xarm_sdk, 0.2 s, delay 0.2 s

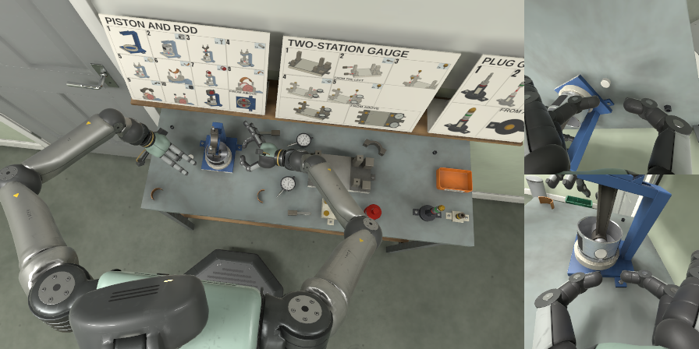R 589 -22 65, 17 90 -39, 95 -5 30, 23, tips 0 -21 129, 23 102 129, 0 19 131, -23 102 129. L 555 219 72, 6 -36 -93, 60 76 -25, 30, tips 0 25 129, 23 -103 129, 0 -23 131, -23 -102 129. Base. Camera 165 -145 1307, 27 3 -96, 12 -99 0
right.set_servo_cartesian([589.4, -22.0, 64.7, 142.4, -60.6, 120.6])
right.set_gripper_position(153)
right.move_thumb(0.0, -21.4, 129.3)
right.move_index(23.0, 102.3, 129.2)
right.move_middle(0.0, 19.1, 130.5)
right.move_ring(-23.0, 102.5, 129.2)
left.set_servo_cartesian([555.1, 218.5, 72.2, -164.8, 15.6, 145.6])
left.set_gripper_position(203)
left.move_thumb(0.0, 24.8, 128.7)
left.move_index(23.0, -102.7, 129.1)
left.move_middle(0.0, -23.0, 130.6)
left.move_ring(-23.0, -102.4, 128.9)
base.move(0.0, 0.0, 0.0)

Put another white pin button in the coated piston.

right.set_servo_cartesian([589.5, -22.3, 64.7, 142.4, -60.6, 120.7])
right.move_thumb(0.0, -21.6, 128.9)
right.move_index(23.0, 102.6, 128.9)
right.move_middle(0.0, 19.2, 131.1)
right.move_ring(-23.0, 102.4, 129.4)
left.set_servo_cartesian([555.3, 190.9, 62.7, -176.7, 10.3, 119.3])
left.move_thumb(0.0, 24.7, 128.7)
left.move_index(23.0, -102.7, 129.3)
left.move_middle(0.0, -22.3, 130.0)
left.move_ring(-23.0, -102.1, 129.3)
base.move(-0.1, -0.1, 0.0)
